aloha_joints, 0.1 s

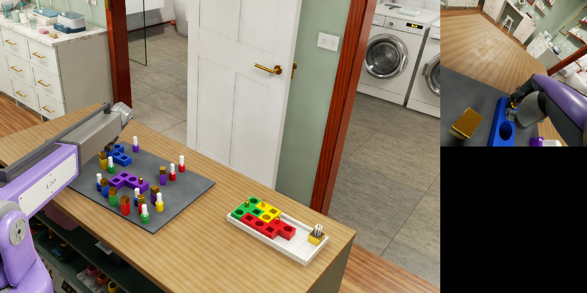R joints -42 81 302 32 -58 -60, 610 627 53, 0 0 -100, 0 100 0, 9, tips 15 36 122, 24 61 123, 6 59 123, -8 31 77, -18 32 70. Torso joints 702. Base. Camera 9 -794 982, 55 66 -52, 78 -62 5
[-0.730, 1.407, 0.302, 0.554, -1.019, -1.048, 0.10, 0.015, 0.036, 0.122, 0.024, 0.061, 0.123, 0.006, 0.059, 0.123, -0.008, 0.031, 0.077, -0.018, 0.032, 0.070, 0.702, 0.000, 0.000, 0.000]

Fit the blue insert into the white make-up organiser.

[-0.731, 1.411, 0.301, 0.553, -1.021, -1.045, 0.00, 0.017, 0.054, 0.114, 0.022, 0.054, 0.121, 0.005, 0.048, 0.118, -0.009, 0.030, 0.074, -0.016, 0.031, 0.066, 0.702, 0.000, 0.000, 0.000]
